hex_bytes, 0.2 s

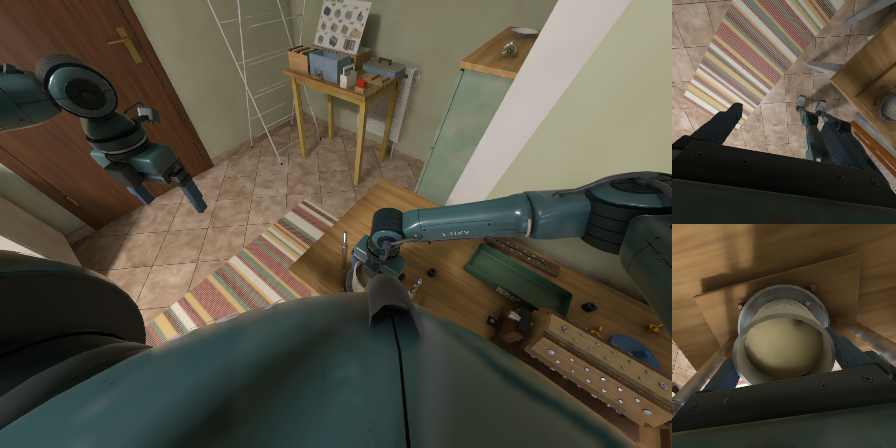R 97 542 251, 0 100 -1, 78 0 -63, 103. L -327 325 313, 0 100 0, 98 0 -19, 110. Base. Camera 626, 0 79 62, 100 0 0

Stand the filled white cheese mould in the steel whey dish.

7F9801811800800800000800800800800800800000800800800
